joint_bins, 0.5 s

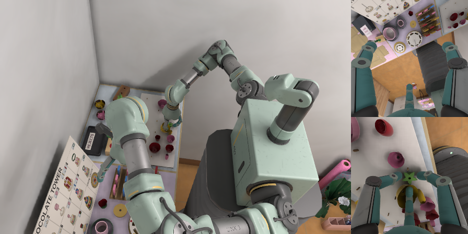R joints 36 75 -78 109 79 -67 -64, 311 -432 31, 1 0 -100, -56 83 0, 37, tips 0 -27 147, 23 13 147, -23 13 146. L joints 123 26 -94 96 -100 120 -60, 446 99 519, 0 0 -100, 0 -100 0, 142, tips 0 82 147, 71 -41 147, -71 -41 147. Torso joints 499. Base. Camera 381 515 1291, -6 -62 -78, -99 -4 11

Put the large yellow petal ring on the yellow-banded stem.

127 128 128 127 128 129 127 57 128 132 128 125 127 128 128 128 128 128 128 128 128 128 128 128 255 128 128 128 128 128 128 128 128 128 128 128 128 128
